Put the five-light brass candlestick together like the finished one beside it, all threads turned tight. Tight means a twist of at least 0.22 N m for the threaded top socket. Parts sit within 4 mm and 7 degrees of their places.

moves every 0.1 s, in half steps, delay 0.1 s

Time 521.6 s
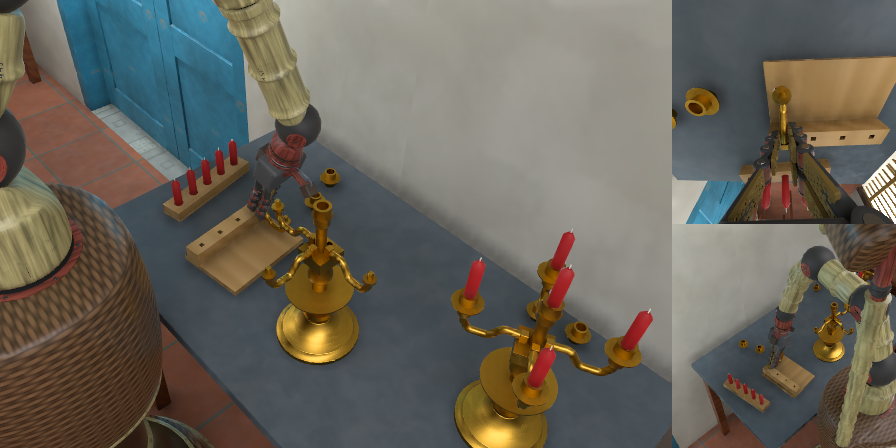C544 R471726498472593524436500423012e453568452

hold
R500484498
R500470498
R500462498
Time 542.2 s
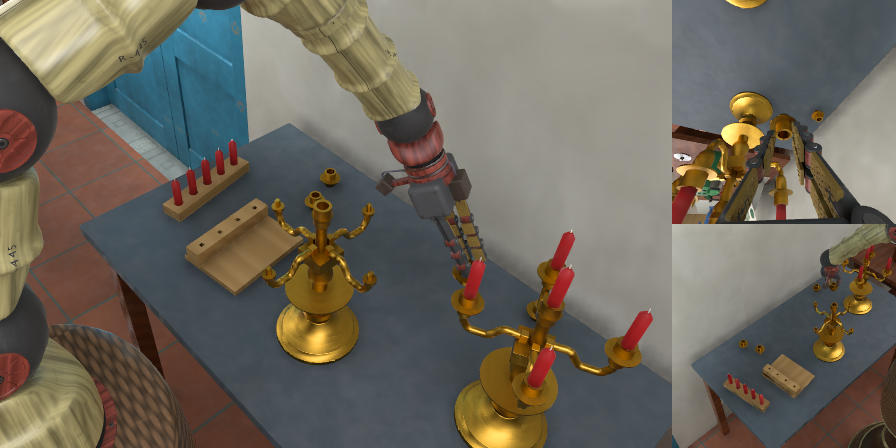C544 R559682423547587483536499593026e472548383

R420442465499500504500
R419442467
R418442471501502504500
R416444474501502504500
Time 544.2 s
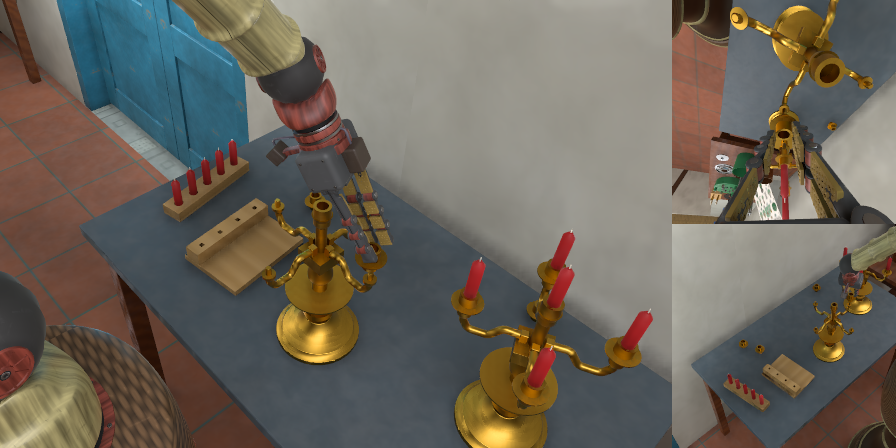C544 R520661410542589484536500593026e443527362

Re506492509
hold
hold
hold
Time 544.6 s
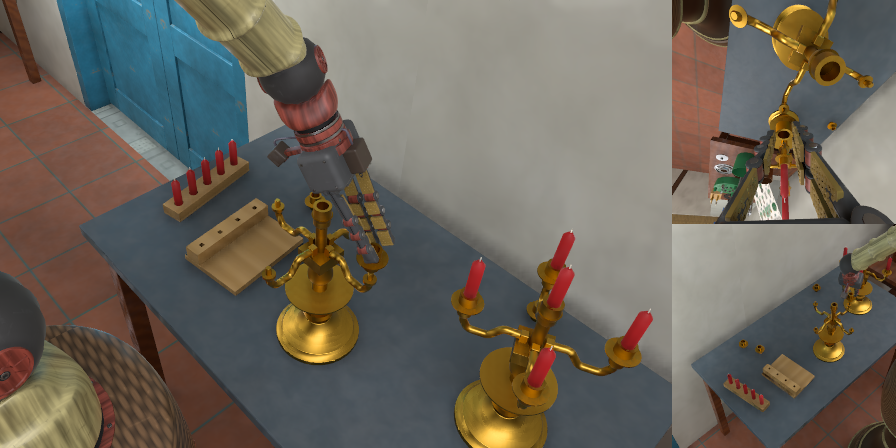C544 R520662410542589484536500593026e443526363

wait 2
R500498498
R502500498500500502500
R502502498
R502504498502500502500
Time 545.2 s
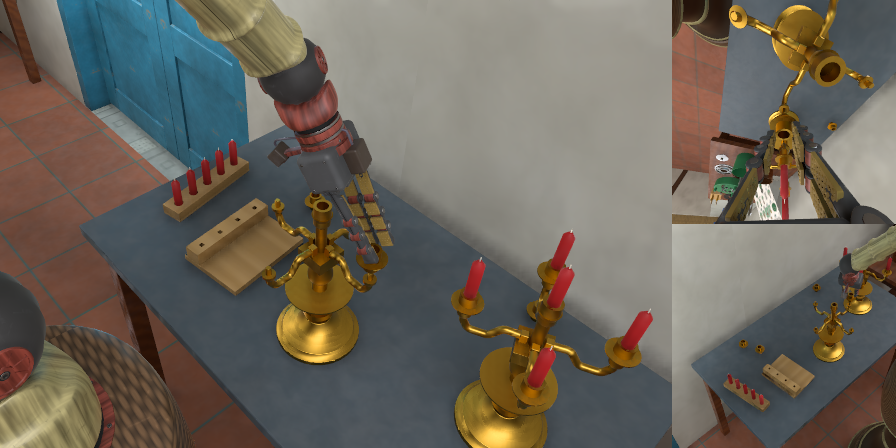C544 R520662410542589484536500593026e444527363

R501504496502500502500
R501502496503500503500
R502504498
R500506498
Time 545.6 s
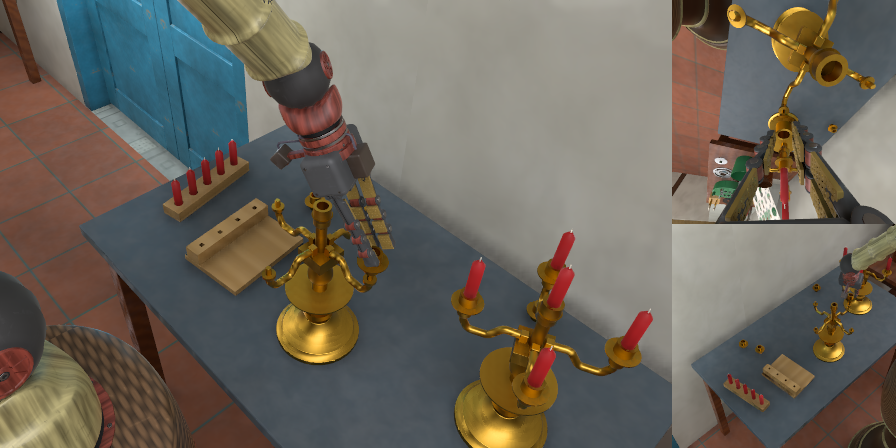C544 R520663410540590485536499593026e445527364

R500508498
R500508498
R499508496
R499508496
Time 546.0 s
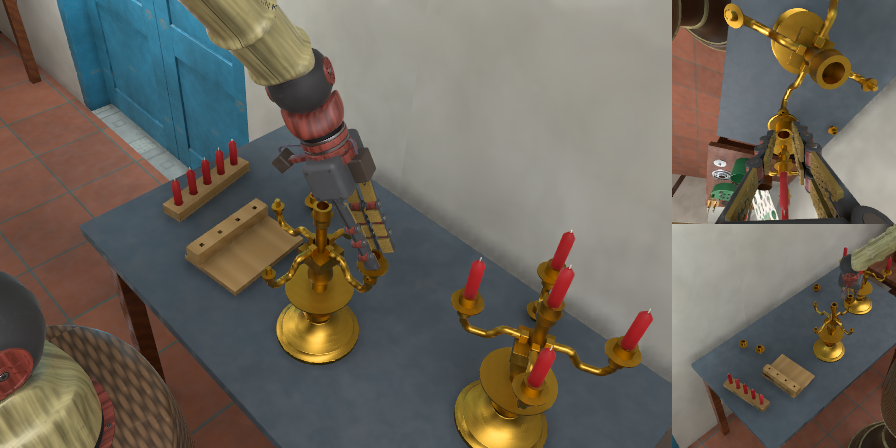C544 R521666410540590485536500593026e446528365

R499508496
R500508498
R500506498
hold
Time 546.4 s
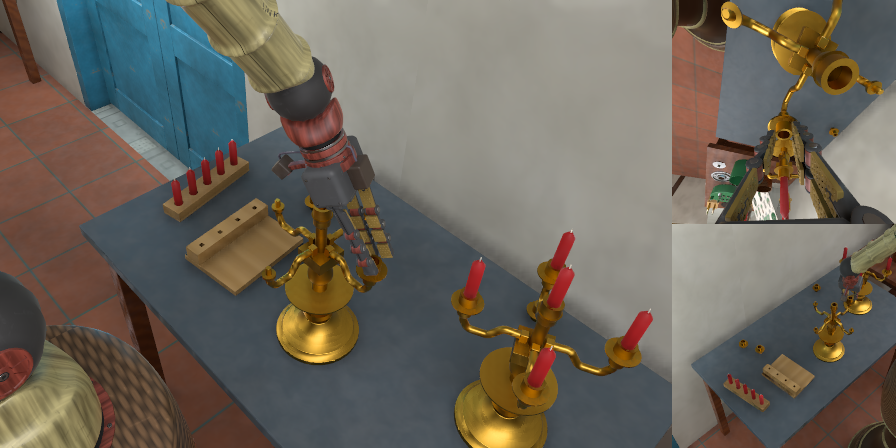C544 R520669410540590485536499593026e447529366

hold
R499498496500500500518
hold
hold
hold
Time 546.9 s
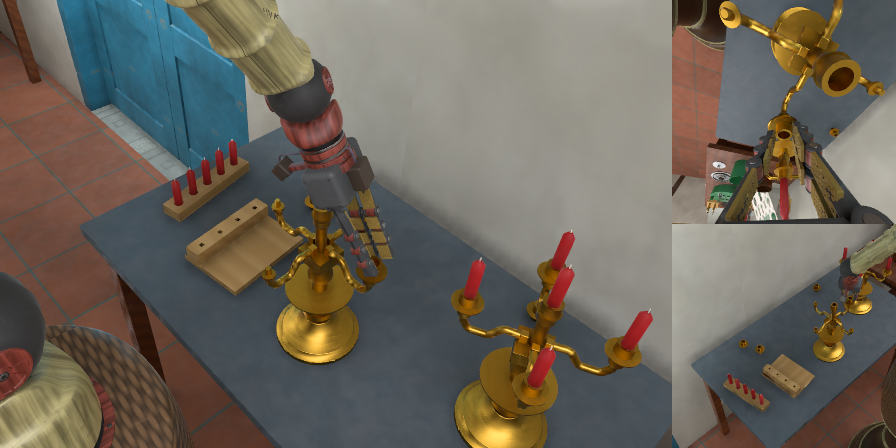C544 R520669410540590485536500593029e447529366

hold
hold
hold
hold
R515486503500500502500
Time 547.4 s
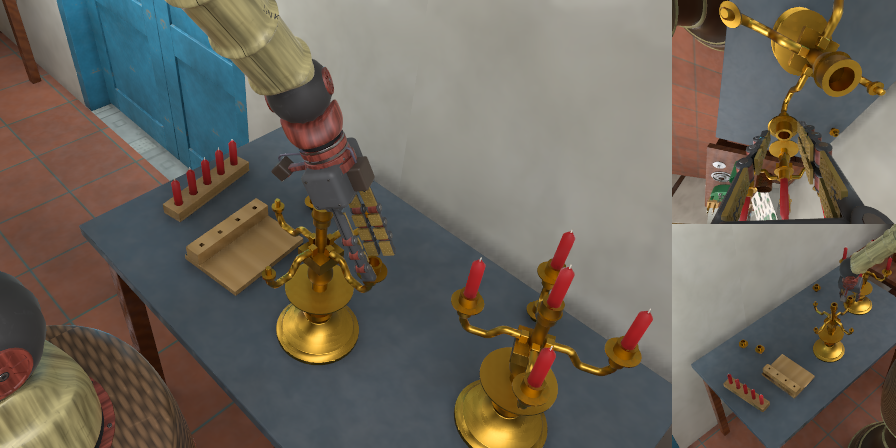C544 R520669410540590485536500593044e447529366

R533478509500500502503
R559496517501500504500
R577524522501500506500
R590538527503500503500
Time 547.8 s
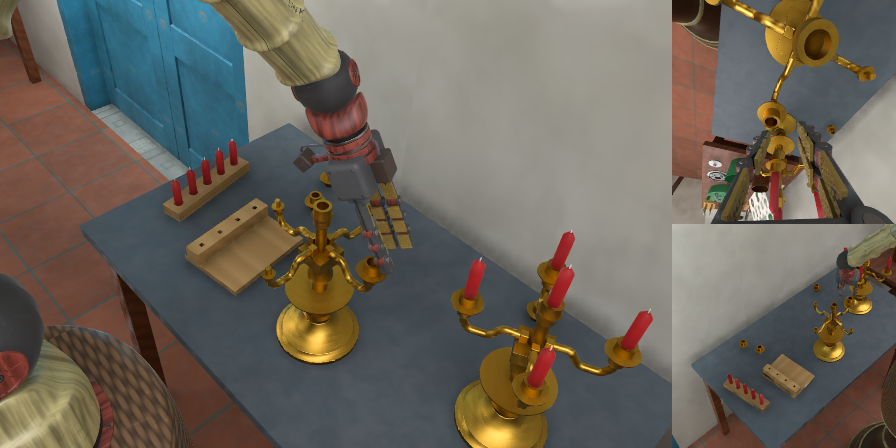C544 R532669414537592485536501593044e455532370

R591540529503500503500
R586542528503500503500
R584546528502498502500
R580552529502498502500
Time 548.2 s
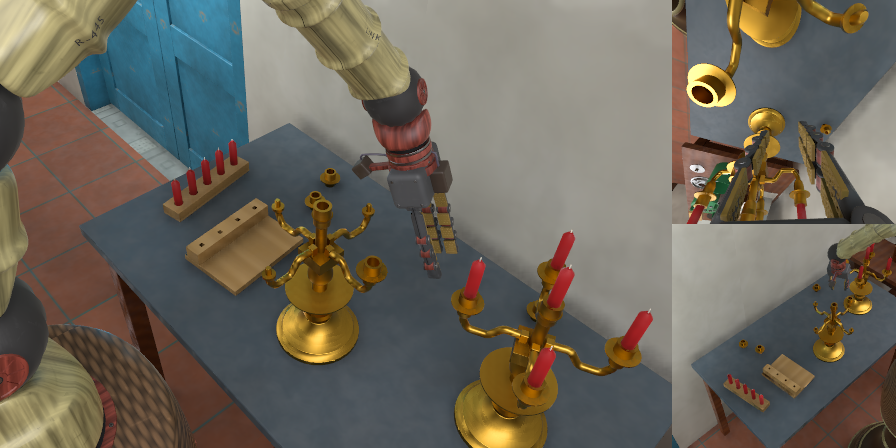C544 R550678420534593486537501593047e467539377

R580552529504500501500
R580556529504500501500
R578558527502500502500
R578558527502498502500
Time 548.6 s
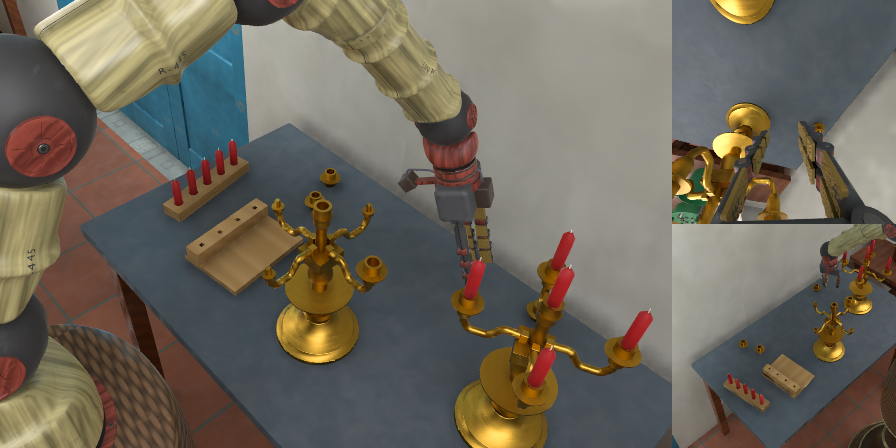C544 R569692427531594487537501593047e486557387

R580556529504498501500
R582554529
R582552527502500502500
R584550526
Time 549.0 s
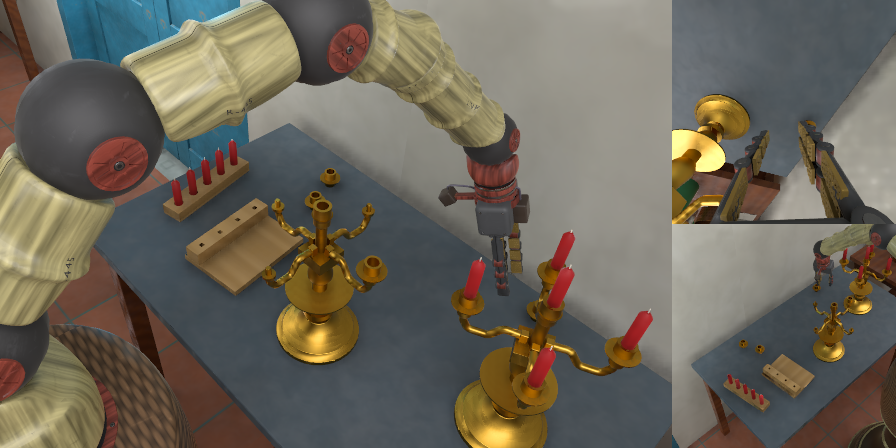C544 R588705434528595488537501593047e499576392

R584550526502498500500
R579552525504498499500
R570550521504500501500
R546542512502500500500
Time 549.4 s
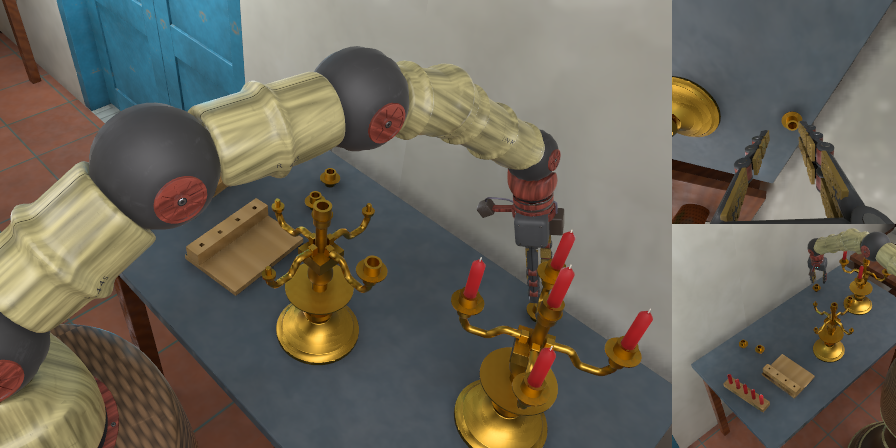C544 R603715438527596489536501593047e507593394

R520530506
R502516502
R500506500
R500500500
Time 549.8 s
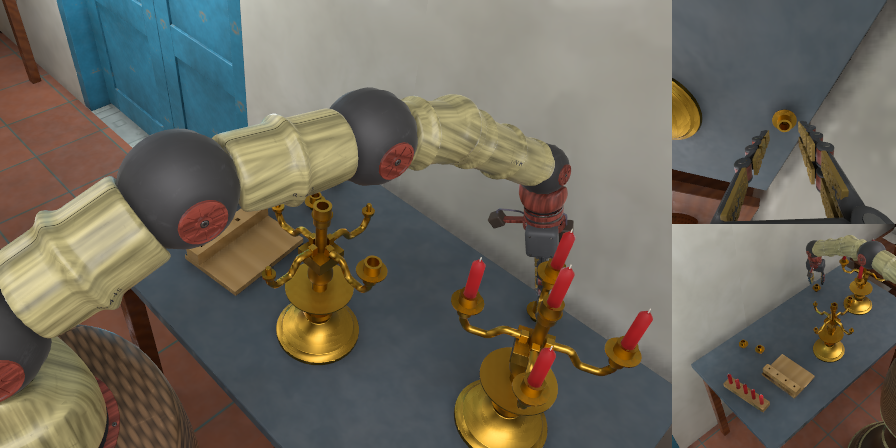C544 R608722440527596489536500593047e511606395

R500500500
hold
hold
hold
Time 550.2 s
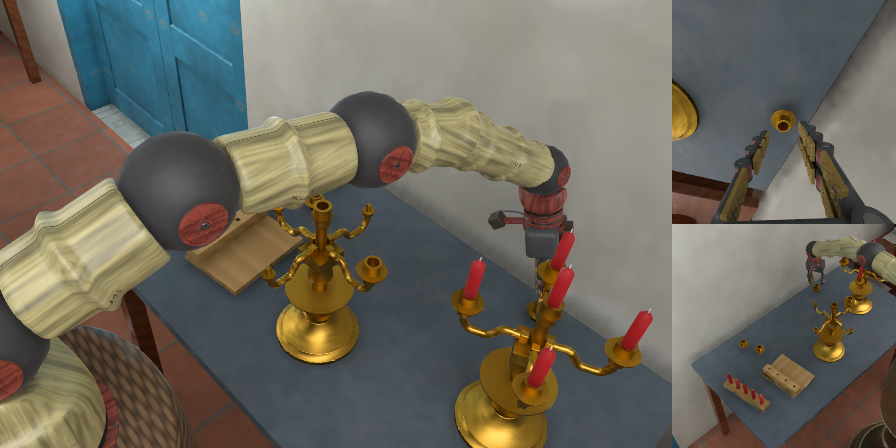C544 R609723440527596490536500593047e511607395

hold
R497496497
R495496497
hold
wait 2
